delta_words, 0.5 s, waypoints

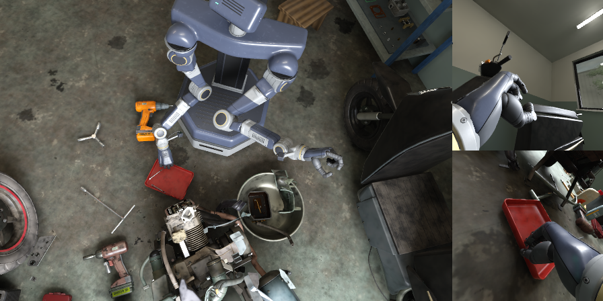R -141 1613 552, 0 100 0, 29 0 -96, 0, tips 19 41 125, 21 58 127, 4 50 123, -12 49 120, -28 52 109. L 511 964 315, 57 -4 -82, -40 86 -32, 12, tips 18 -28 106, 17 -66 108, 6 -43 74, -10 -40 66, -22 -39 60. Base. Camera 1641, 10 92 37, 99 -11 0

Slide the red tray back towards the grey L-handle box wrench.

R right 13 near 2 ccw 1 open 1t492519492i499485494m500500500r500500500l500500500 L right 0 open 1t500500500i500500500m500499499r500500500l500500500 B500500500
